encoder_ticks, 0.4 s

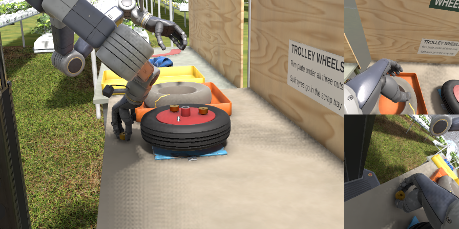R joints 31 55 -118 92 86 -45 -63, 265 16 15, 0 0 -100, -50 87 0, 23, tips 15 27 124, 24 65 126, 6 65 126, -9 40 66, -21 39 60. L joints 82 22 -45 107 61 -82 10, 460 311 241, 23 -64 -73, -96 -27 -6, 65, tips 15 -7 124, 21 -87 125, 4 -87 126, -13 -87 122, -28 -89 109. Torso joints 717. Base. Camera 290 -1253 457, 9 95 -29, 99 -11 -3
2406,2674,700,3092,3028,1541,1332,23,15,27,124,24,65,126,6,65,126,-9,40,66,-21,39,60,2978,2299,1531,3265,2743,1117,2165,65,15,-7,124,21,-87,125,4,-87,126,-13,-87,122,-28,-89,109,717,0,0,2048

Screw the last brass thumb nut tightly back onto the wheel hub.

2406,2674,700,3092,3027,1541,1332,5,18,55,114,22,51,121,5,52,120,-10,40,63,-21,39,57,2978,2299,1531,3265,2743,1117,2165,65,15,-7,124,21,-87,125,4,-88,126,-13,-87,122,-28,-89,109,717,0,0,2048
